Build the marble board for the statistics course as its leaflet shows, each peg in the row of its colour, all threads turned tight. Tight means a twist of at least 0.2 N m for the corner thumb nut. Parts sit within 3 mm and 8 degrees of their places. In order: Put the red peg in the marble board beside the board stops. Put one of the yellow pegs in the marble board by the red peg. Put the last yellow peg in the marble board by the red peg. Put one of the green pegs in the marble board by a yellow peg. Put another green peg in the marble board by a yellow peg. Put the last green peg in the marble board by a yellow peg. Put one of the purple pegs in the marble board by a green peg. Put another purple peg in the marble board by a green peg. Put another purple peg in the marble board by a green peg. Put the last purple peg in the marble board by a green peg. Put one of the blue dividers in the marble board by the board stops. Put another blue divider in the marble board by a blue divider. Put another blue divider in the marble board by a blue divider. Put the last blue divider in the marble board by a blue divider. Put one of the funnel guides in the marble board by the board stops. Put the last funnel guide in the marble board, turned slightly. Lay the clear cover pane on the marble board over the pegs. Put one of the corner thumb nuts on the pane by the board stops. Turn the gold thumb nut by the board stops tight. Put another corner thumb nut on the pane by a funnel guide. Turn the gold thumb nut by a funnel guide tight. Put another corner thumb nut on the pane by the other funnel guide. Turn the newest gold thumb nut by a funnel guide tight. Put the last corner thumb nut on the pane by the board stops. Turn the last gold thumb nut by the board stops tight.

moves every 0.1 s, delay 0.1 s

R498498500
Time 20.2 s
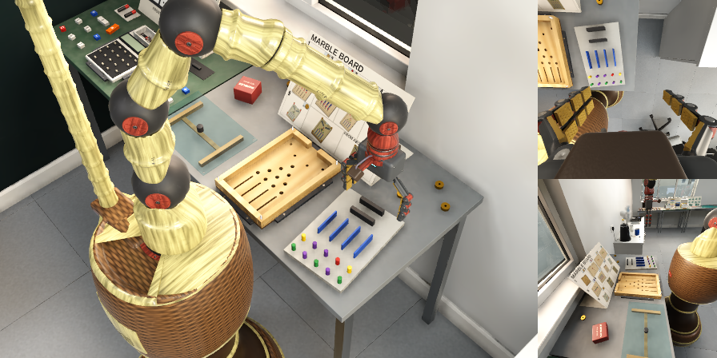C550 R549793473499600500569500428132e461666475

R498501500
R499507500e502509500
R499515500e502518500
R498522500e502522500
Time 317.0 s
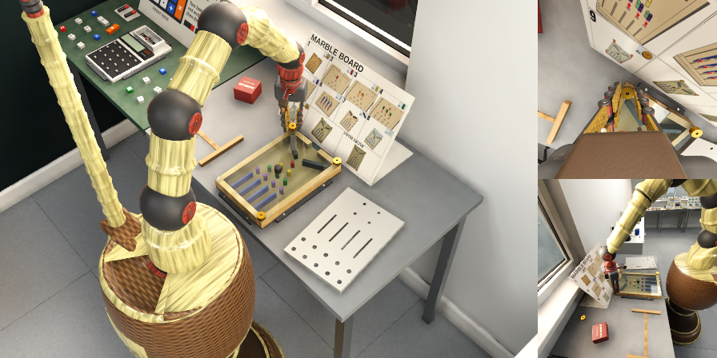C550 R505861604500600500590500456023e466717539

R500498499501548501500
R500498499501546501500
R500498499501538501500
R500498499501530500500
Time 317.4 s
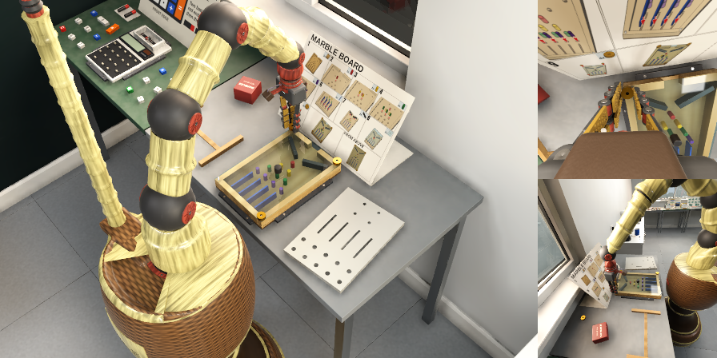C550 R505861604500600500541500409023e467718540

R500498499501526500500
R500498499501525500500
R500498499501525501500
R500498499501525501500
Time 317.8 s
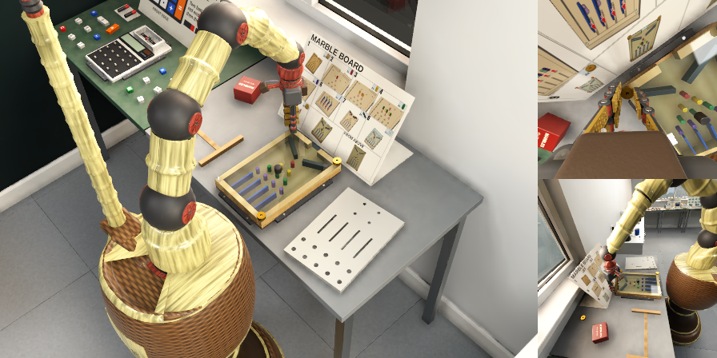C550 R505861604501600500507500400023e466718540

R500498499501525500500
R500498499500524500500
R500498499500519500500
R500498499500512500500
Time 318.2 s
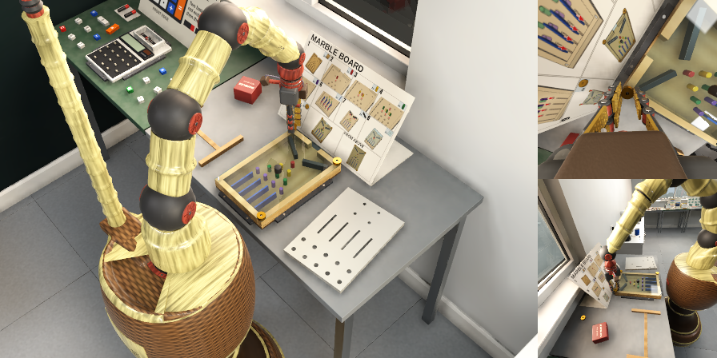C550 R505861604500600500467500406023e467718540

R500498499501509500500
R500498499500498500500
hold
hold
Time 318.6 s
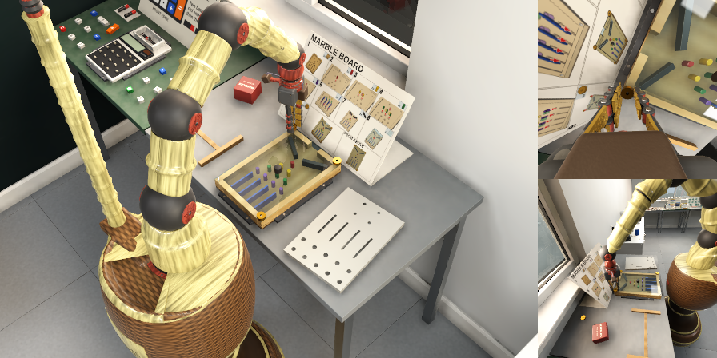C550 R505861604500600500463500407023e467718540

hold
hold
R500498499500499500517
R500497499
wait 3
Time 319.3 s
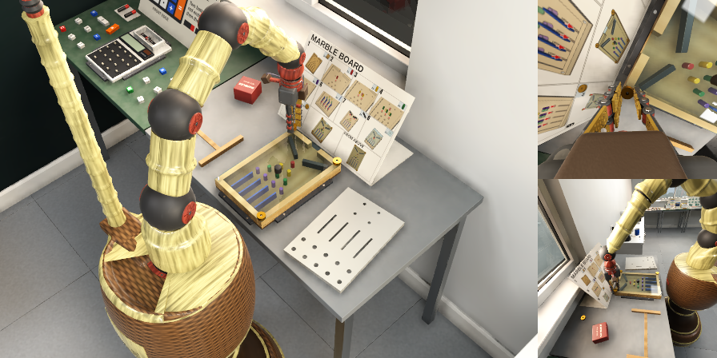C550 R505861604500600500463500407026e467718540

R500497498
hold
R500497498
R499495499
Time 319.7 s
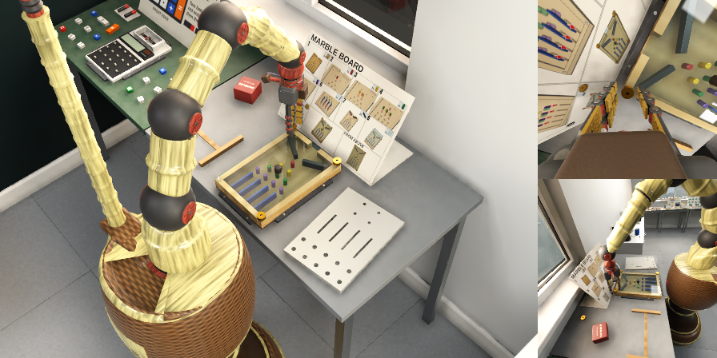C550 R505861604500600500464500407040e467717539

R499491499
R499486499
R498482502501499500500
R493485511501494500500
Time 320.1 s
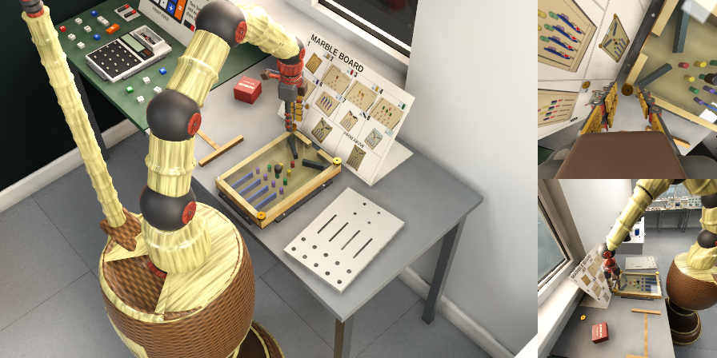C550 R504856605500600500464500407040e465715537

R487490521500488500500
R479495535500482499500
R473497547500477499500
R472498552500474499500
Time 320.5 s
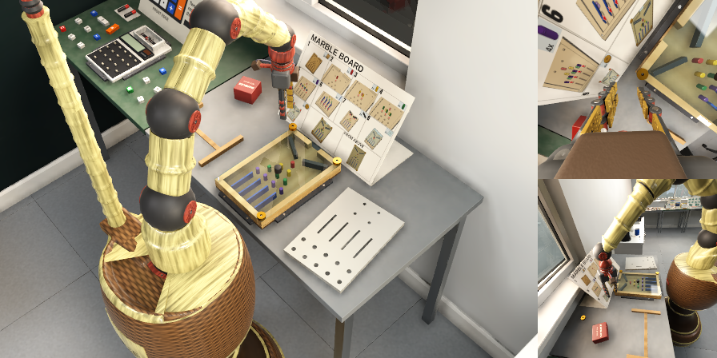C550 R497853617501600500484501401040e462716542

R476498554501473499500
R488498556501473499500
R502498557501473499500
R520498554501473500500
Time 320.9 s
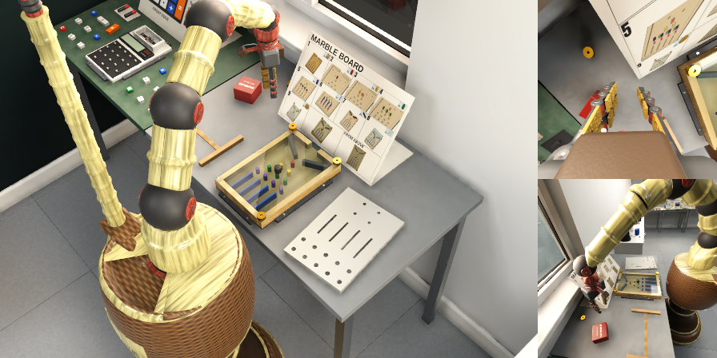C550 R490853645503600500530499405040e458730559

R532499548502474500500
R534504538502477499500
R529510527502482499500
R519518516501489499500
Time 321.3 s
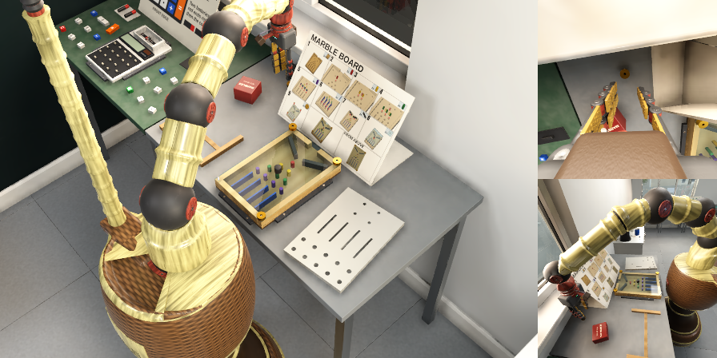C550 R502855662502600501558500419040e464744568

R509523507501495499500
R503520501
R502512498
R501505497
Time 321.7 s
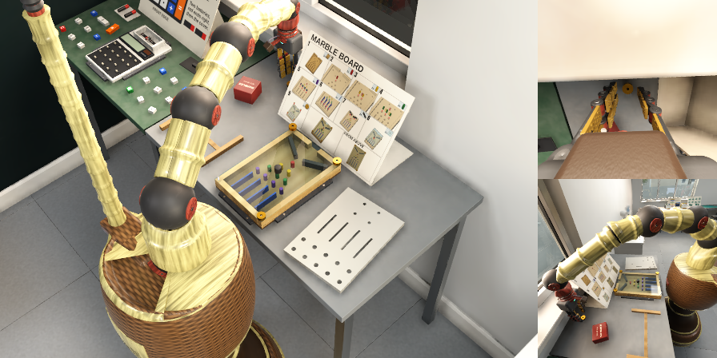C550 R505864665502600502564500423040e467755572

R500502497
hold
hold
hold
R500505498
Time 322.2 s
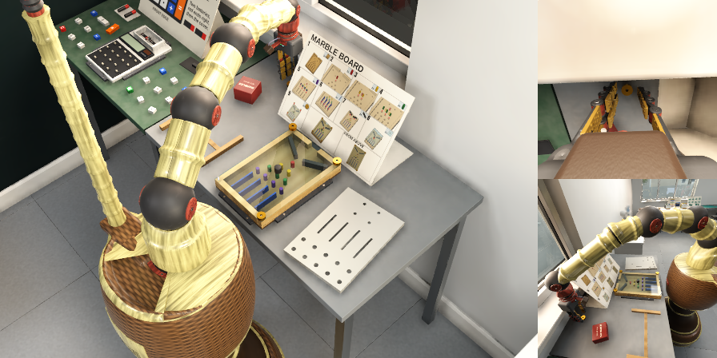C550 R505866665503600502564500423040e467756572

R500511498
R499512498
R499506499
R500501498
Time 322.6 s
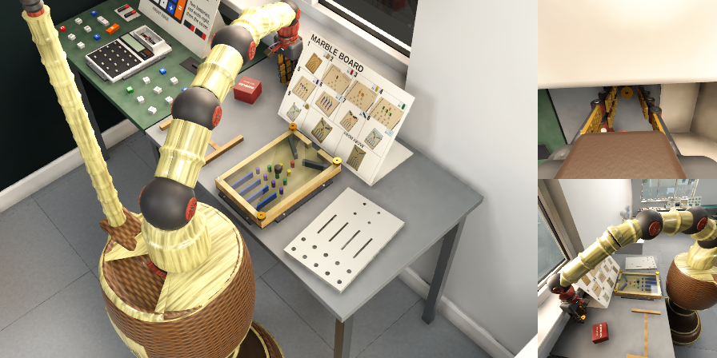C550 R505870665503600502564500423040e467758573

hold
hold
hold
R499498499501500500460
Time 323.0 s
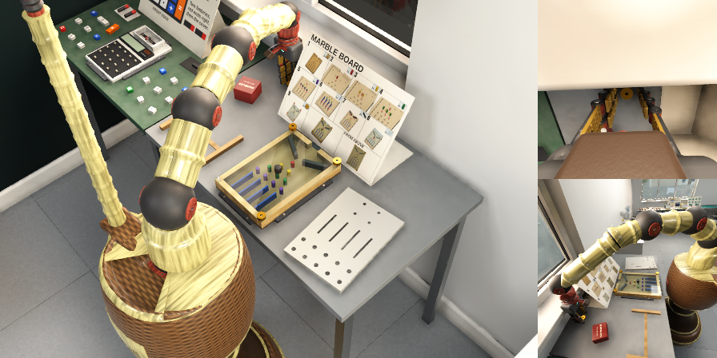C550 R505871665503600502564500423040e467759573

hold
hold
hold
hold
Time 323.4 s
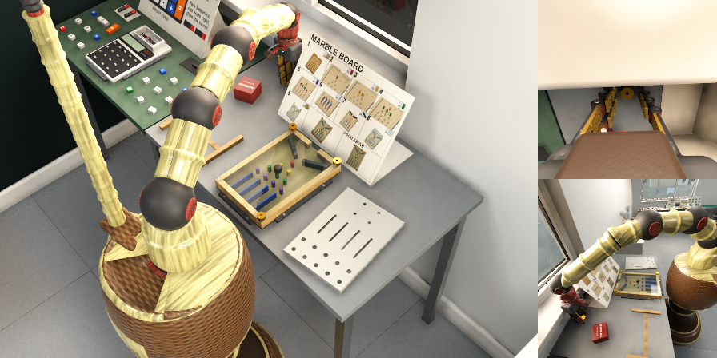C550 R505871665503600503564500423037e467758573

hold
hold
hold
hold
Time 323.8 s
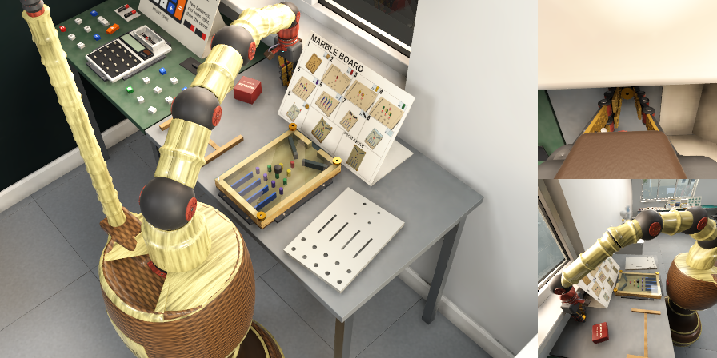C550 R505871665503600503564500423023e467758573

hold
R500497498
R500491498
R500483498
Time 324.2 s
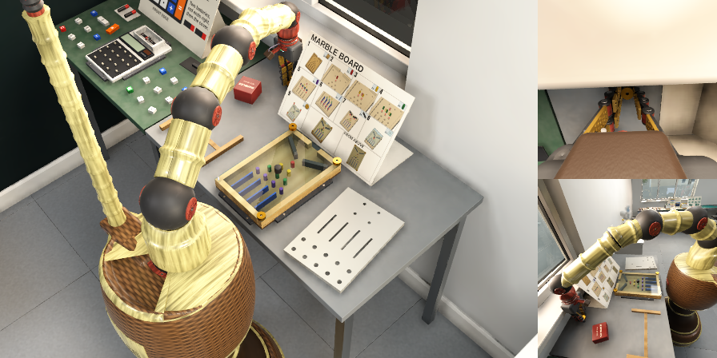C550 R505871665503600503564500423022e467758573

R499471497
R497463493
R491463483499500500500
R485471470
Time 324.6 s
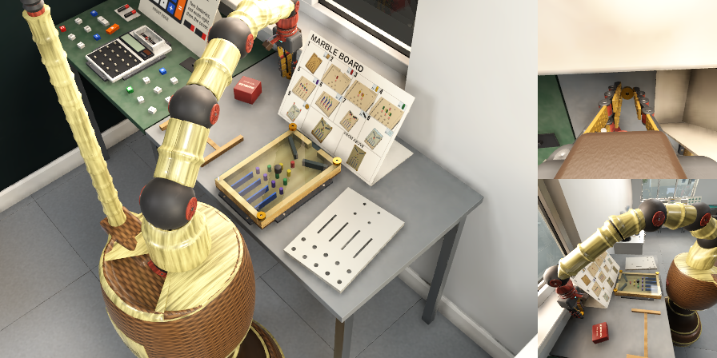C550 R504857662503600503564501423022e465746569

R478483458
R474492450
R471498445
R471499444
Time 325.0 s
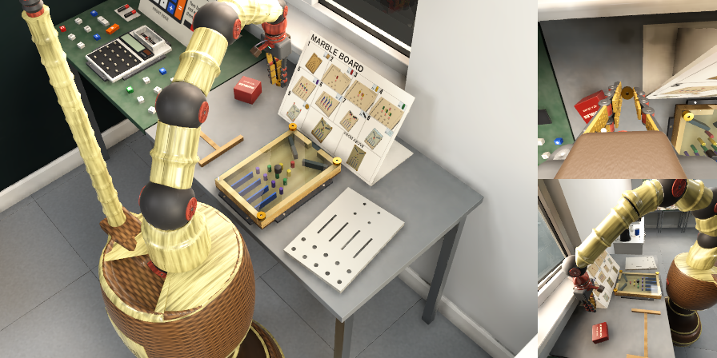C550 R494853645503600503564500423022e461731559

R471499444498500502500
R472499445
R472499445
R471499444
